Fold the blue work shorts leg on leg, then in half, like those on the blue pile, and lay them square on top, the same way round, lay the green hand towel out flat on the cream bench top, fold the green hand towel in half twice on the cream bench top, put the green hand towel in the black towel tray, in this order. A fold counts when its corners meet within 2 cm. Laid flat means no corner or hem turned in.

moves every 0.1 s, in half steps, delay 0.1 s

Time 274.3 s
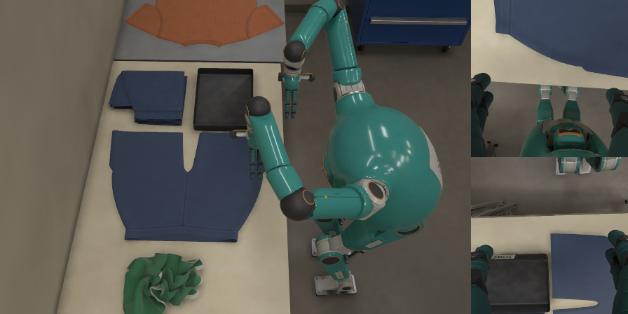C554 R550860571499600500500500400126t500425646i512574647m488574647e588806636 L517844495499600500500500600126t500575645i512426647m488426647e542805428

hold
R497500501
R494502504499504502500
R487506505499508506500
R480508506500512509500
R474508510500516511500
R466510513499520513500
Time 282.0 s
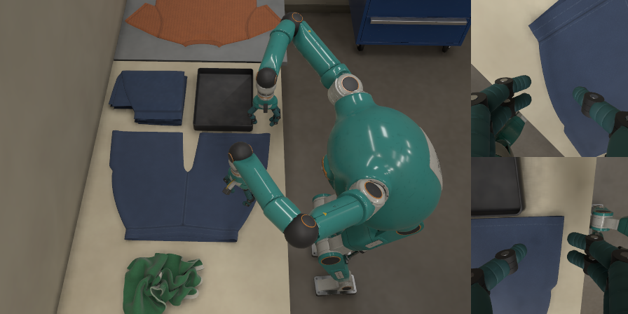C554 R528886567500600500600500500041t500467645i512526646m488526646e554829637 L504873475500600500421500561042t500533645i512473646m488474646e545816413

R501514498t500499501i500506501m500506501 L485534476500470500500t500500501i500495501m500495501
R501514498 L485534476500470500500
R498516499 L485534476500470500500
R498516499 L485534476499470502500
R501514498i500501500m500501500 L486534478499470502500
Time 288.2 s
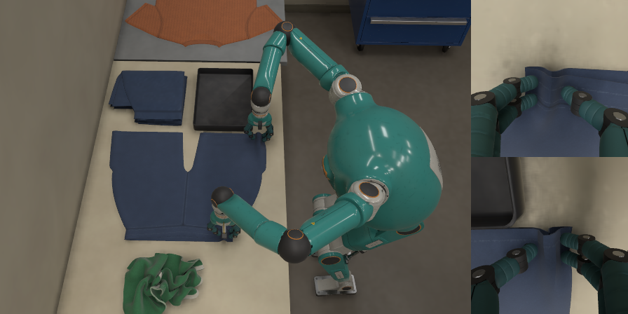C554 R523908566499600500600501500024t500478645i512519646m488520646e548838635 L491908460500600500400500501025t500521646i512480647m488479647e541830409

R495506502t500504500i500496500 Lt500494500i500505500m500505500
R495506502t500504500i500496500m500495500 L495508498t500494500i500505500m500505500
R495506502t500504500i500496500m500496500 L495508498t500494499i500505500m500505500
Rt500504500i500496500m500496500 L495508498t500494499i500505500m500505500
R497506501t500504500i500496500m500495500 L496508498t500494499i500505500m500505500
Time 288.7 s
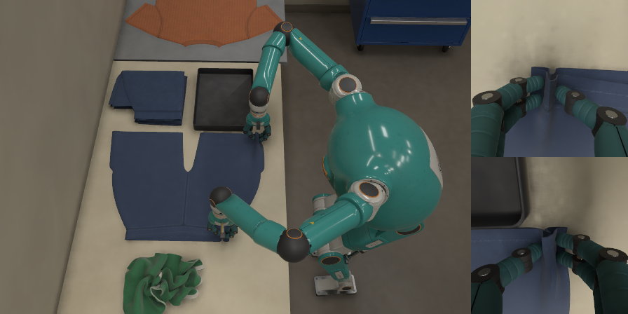C554 R521909566499600500600501500013t500484645i512514646m488514646e548838634 L489908460500600500400500501011t500514646i512487646m488485647e540831409

Ri500496500m500495500 Li500504500m500505500
Rt500504500i500495500m500495500 Lt500495500i500505500m500505500
Rt500499500i500495500m500494500 Lt500499500i500505500m500505500
R499506502i500494500m500499500 Li500505500m500501500
Ri500494499m500499499 L499508497i500506500
R499506502i500493499 Li500506499
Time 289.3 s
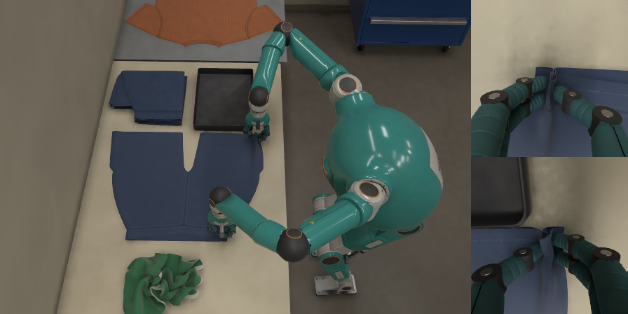C554 R521908566500600500600500500009t500485646i512510647m488511647e548838634 L489908460500600500400500501005t500512647i512491647m488489647e540831410

L499506497t500493497i500505498m500505498
Ri500494500 Lt500482492i500512494m500513495
Ri500494500 Lt500473485i500520489m500521490
Rt500511496i500492496m500492497 Lt500470483i500522488m500523489
Rt500521490i500484491m500484493 Lt500471482
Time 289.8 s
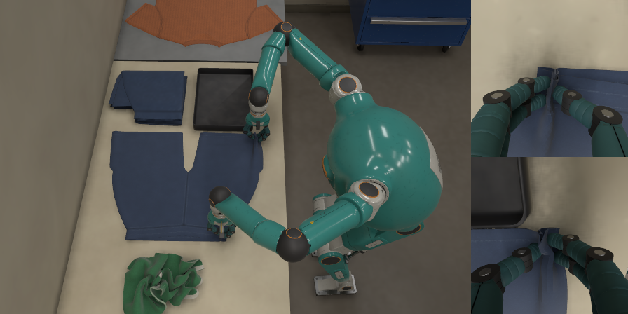C554 R521908565500600500600500500007t500483646i512505648m488511647e548838634 L489908460500600500400500501002t500511646i512493647m488490646e540831410

Rt500529484i500479487m500478489
Rm500482491 L501506498
Rt500525486
L501506498500498500500t500472483m500520490
hold
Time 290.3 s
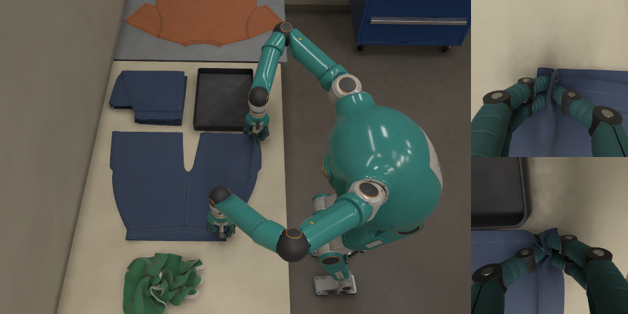C554 R521909566500600500600500500000t500488644i512502646m488505644e548838634 L489908460500600500400500501000t500510645i512493647m488492646e540831410

R499498502 L501504498500500500500
R497492501 L499500497
R495480502 L496494498
R492468503 L496488500
R490460502 L496482500
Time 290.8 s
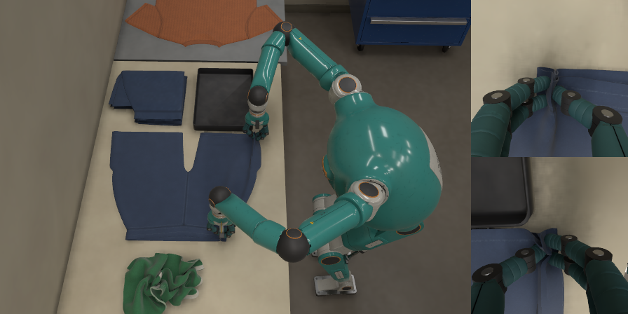C554 R520906566500600500600500500000t500488644i512502646m488505644e548837634 L488907460500600500400500500000t500510645i512494647m488492646e540831409

R487454501 L494478499
R484450502 L491476500
R482448501501500503500 L491476500
R482448501500500504500 L492476499
R482450501499500506500 L492478499499500502500
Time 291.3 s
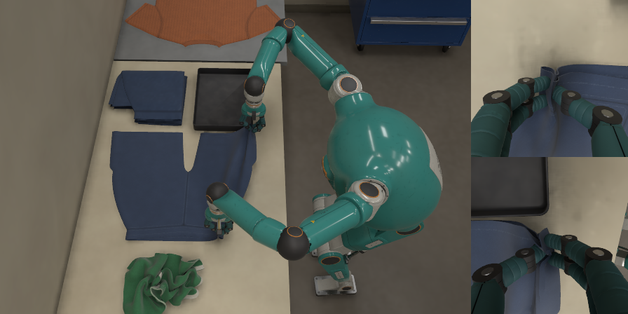C554 R517893566499600500600501499000t500488644i512502646m488505644e549833634 L487901460500600500400500500000t500510645i512494647m488493646e540829410

R480450500501500507500 L491478500
R478452499501500507500e502478495 L489478500
R476452500501500507500 L489478500499500502500
R473454501500500509500 L489478500
R471456500500500509500 L489480500501498503500
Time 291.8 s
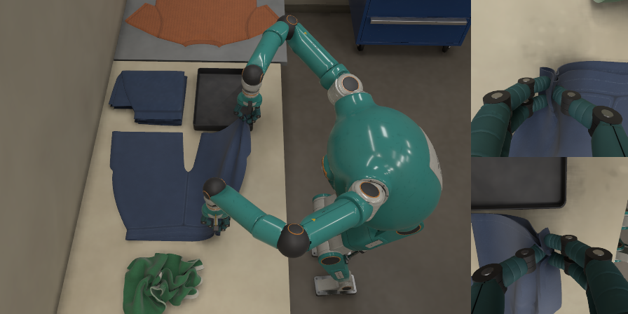C554 R512881566493600500600507500000t500488644i512502646m488504644e549828632 L484896460499600500400499500000t500510645i512494647m488493646e540827411

R469456501500500509500 L487480499
R467458500500500509500 L487482499499500502500
R465460500500500511500 L487484501498502504500
R462462501500500511500 L487484501
R461464500500500511500 L487482501501500503500
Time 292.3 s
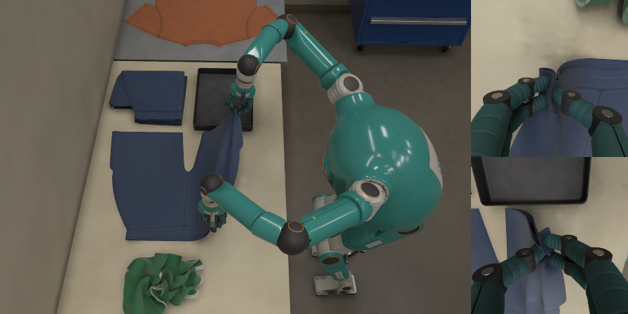C554 R502868566484599500599516500000t500488644i512502646m488504644e548825629 L481890460496600500400496500000t500510645i512494647m488493646e540826413

R459466499501500512500 L485484500
R458468501501500512500 L485486500499500502500
R455470502500500511500e492486483 L485486500498500504500
R454472499500500511500 L485486500
R454474499501500512500 L486488498501500503500
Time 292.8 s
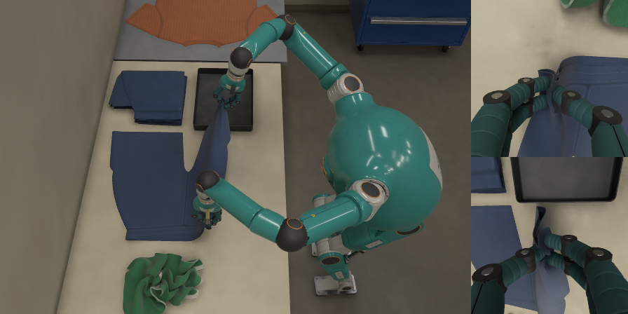C554 R491859566475597500597525500000t500488644i512502646m488504644e545822625 L477886460494600500400494500000t500510645i512494647m488493646e539825415

R453476501501500512500 L485488500501500503500
R455478502500500511500 L485490500
R460484502500500509500 L487490501499500502500
R467488500500500509500 L489494500
R476492500 L492496499499500502500
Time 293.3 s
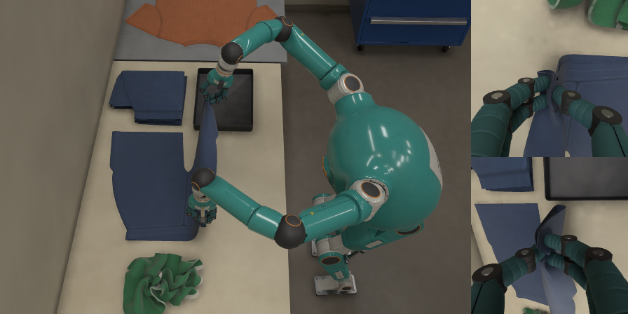C554 R478852566466594500594534500000t500488644i512502646m488504644e542821621 L472882460492600500400492500000t500510645i512494647m488493646e538824417

R487494501 L496498498
R494498499499500502500
hold
hold
hold
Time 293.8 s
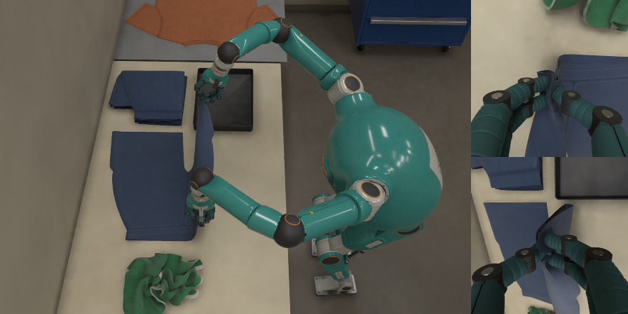C554 R474851566463593500593537500000t500488644i512502646m488504644e541821620 L471882460492600500400492500000t500510645i512494647m488493646e537824417

hold
hold
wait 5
B502500500
B510500500
R499500502 B524500500
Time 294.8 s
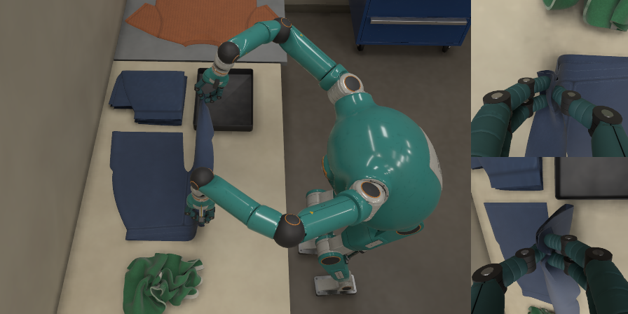C554 R474851566463593500593537500000t500488644i512502646m488504644e541821620 L471882460491600500400491500000t500510645i512494647m488493646e537824417

B539500500
L491506500 B550500500
B555500500
B553500500
B545500500
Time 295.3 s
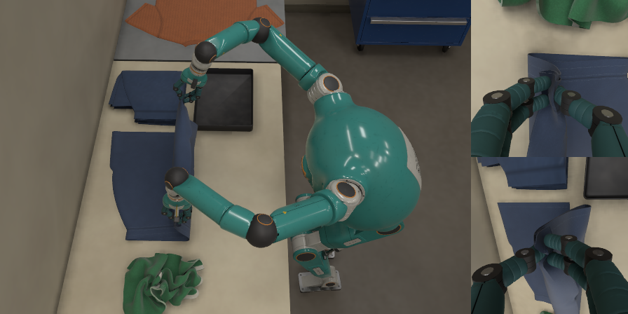C554 R452851566463593500593537500000t500488644i512502646m488504644e520821620 L449882460492600500400492500000t500510645i512494647m488493646e515824417

B533500500
B517500500
hold
hold
hold
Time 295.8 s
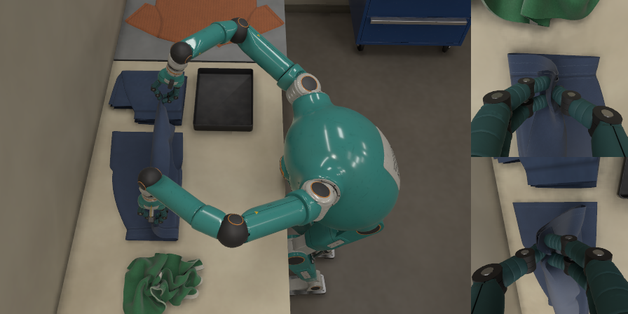C554 R436851566463593500593537500000t500488644i512502646m488504644e504821620 L433882460492600500400492500000t500510645i512494647m488493646e500824418

hold
hold
hold
hold
hold
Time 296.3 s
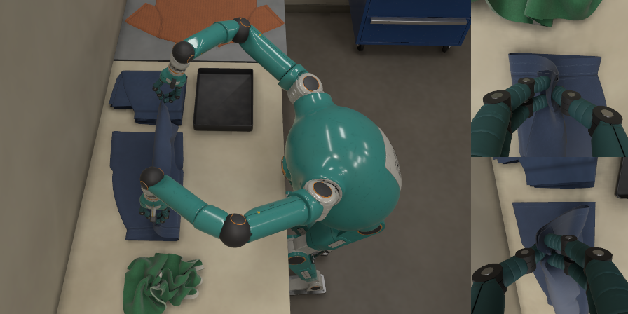C554 R437851566463593500593537500000t500488644i512502646m488504644e505821620 L434882460492600500400492500000t500510645i512494647m488493646e500824418

hold
R500500500
hold
hold
L500500500
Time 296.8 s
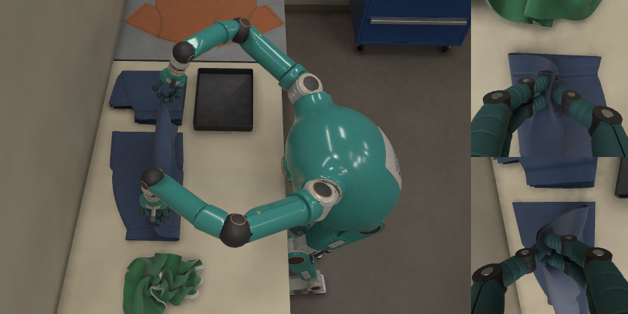C554 R437851566463593500593537500000t500488644i512502646m488504644e505821620 L434882460492600500400492500000t500510645i512494647m488493646e500824418

hold
hold
hold
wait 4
R501506503 L500502500
R503514503 L500504500
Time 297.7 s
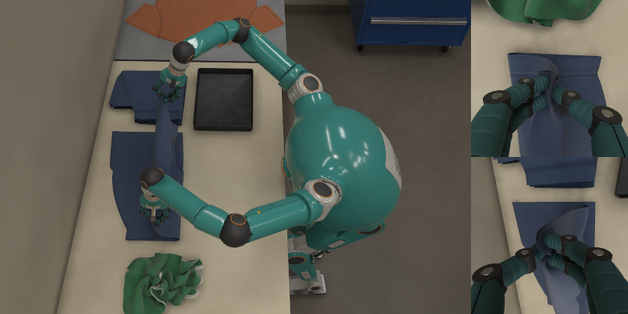C554 R437851566463593500593537500000t500488644i512502646m488504644e505821620 L434882460492600500400492500000t500510645i512494647m488493646e500824418

R502524505 L499506502
R502532505 L499508502
R502542505 L497512501
R498546504 L496516500
R488544503 L491516500
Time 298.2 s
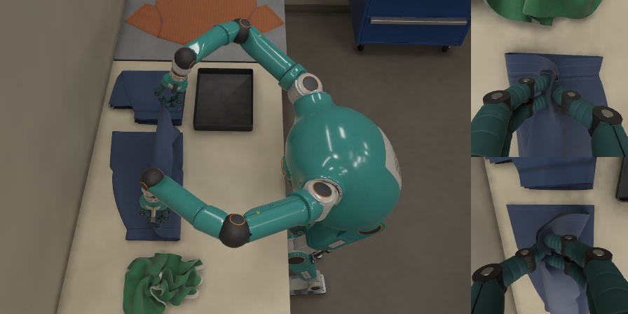C554 R438860568463593500593537500000t500488644i512502646m488504644e505824623 L434884460492600500400492500000t500510645i512494647m488493646e500825418

R478540501 L488516501
R471538500 L487514501
R469536501 L487514501
R467534500501500503500 L488514501
R467536500 L488514501
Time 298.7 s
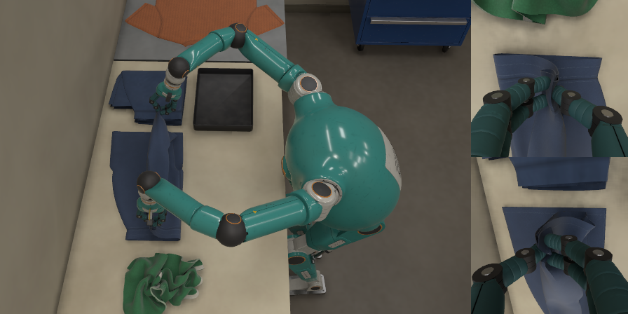C554 R430871568463593500593537500000t500488644i512502646m488504644e502829622 L431889461492600500400492500000t500510645i512494647m488493646e498827420

R467534500498500504500 L487514501
R465532500498500504500 L487514501
R462530501 L488514501501500498500
R462530501501500503500 L489514500
R465532500500500504500e487512485 L489514500
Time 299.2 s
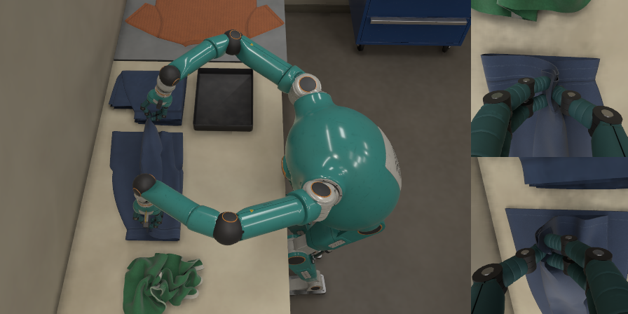C554 R420880568461592500592539500000t500488644i512502646m488503644e498834619 L427893461493600500400493500000t500510645i512494647m488493646e495830422

R465532500e486510483 L488512501
R462530501500500504500 L488514501499500497500
R462532501 L489514500
R464532501501500503500 L489516500
R465530500500500504500 L488516501
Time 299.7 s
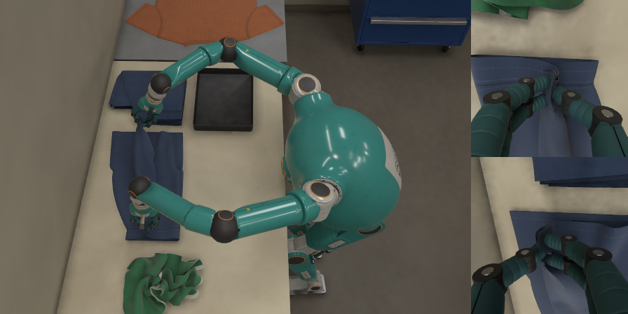C554 R410889568459591500591541500000t500488644i512502646m488503643e494839614 L424897461494600500400494500000t500510645i512494647m488493646e493833425

R464532501 L488516501501500498500
R464532501498500504500 L491516500
R465532500500500504500 L491516500
R467532500500500504500 L489514500500500500500
R470528499500500504500 L489514500499500497500
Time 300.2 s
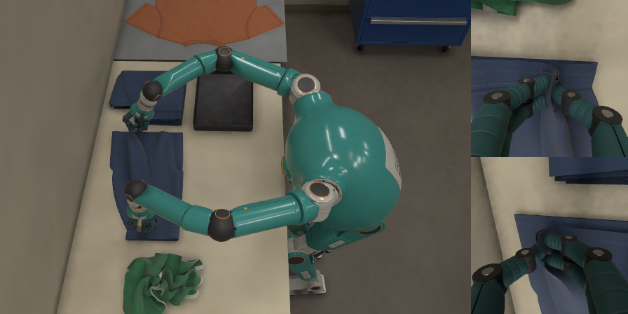C554 R400898568456590500590544500000t500488644i512502646m488503643e490845607 L421901461495600500400495500000t500510645i512494647m488493646e491836428

R473524501500500504500 L493514501
R479518502500500504500 L496510500
R487512501 L496506498
R494506499
hold
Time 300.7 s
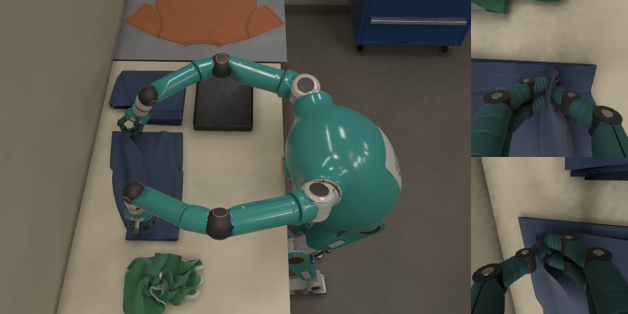C554 R394903568453588500588547500000t500488644i512502646m488503643e488849603 L420904461496600500400496500000t500510645i512494647m488493646e489838430

hold
R499500502 L500500500
R499498502
R504492500 L502496501
R513482501 L504492502
R519472502499502497500 L506486501
R523464502500502496500 L509480500
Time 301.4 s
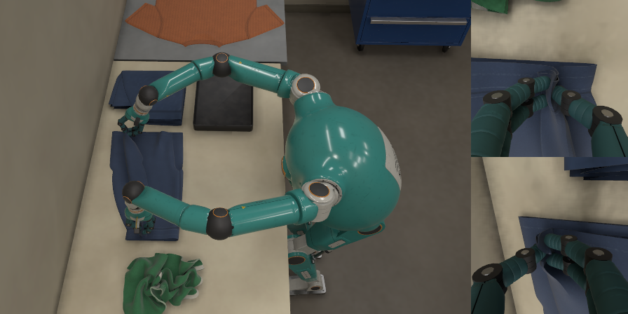C554 R395901568453588500588547500000t500488644i512502646m488503643e488848604 L420903461496600500400496500000t500510645i512494647m488493646e489838430

R530454501501500494500 L511476500501500498500
R536448503501500494500 L513474499
R538446504501500494500 L515474500
R539448502 L517474501
R537446501500500496500 L517476501501500498500
